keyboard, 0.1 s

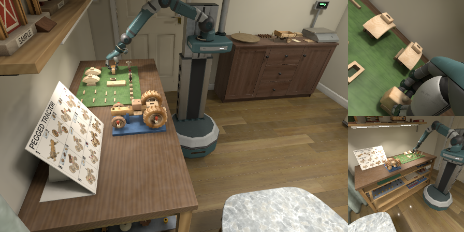R -418 665 1459, 0 100 0, -98 0 -19, 16, tips 15 29 124, 24 60 126, 7 61 125. Base. Camera 1560, 3 59 80, 100 -4 0

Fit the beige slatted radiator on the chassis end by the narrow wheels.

> r8 x15
